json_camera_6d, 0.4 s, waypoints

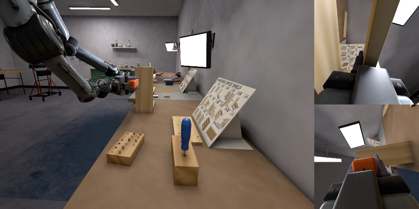R -121 -120 856, 63 -23 74, 0 96 29, 46. L -72 -206 1141, 100 3 -4, 2 -96 -29, 22. Base. Camera 1227, 2 -96 -28
{"right": {"position": [-0.121, -0.120, 0.856], "rotation": [0.778, 0.187, -0.600, -0.003, 0.956, 0.294], "gripper": 0.046}, "left": {"position": [-0.072, -0.206, 1.141], "rotation": [0.045, -0.293, 0.955, 0.018, -0.956, -0.294], "gripper": 0.022}, "base": [0.000, 0.000, 0.000]}

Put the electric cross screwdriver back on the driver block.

{"right": {"position": [-0.120, -0.126, 0.867], "rotation": [0.775, 0.195, -0.601, -0.020, 0.958, 0.286], "gripper": 0.036}, "left": {"position": [-0.072, -0.204, 1.130], "rotation": [0.060, -0.293, 0.954, -0.001, -0.956, -0.293], "gripper": 0.000}, "base": [0.000, 0.000, 0.000]}
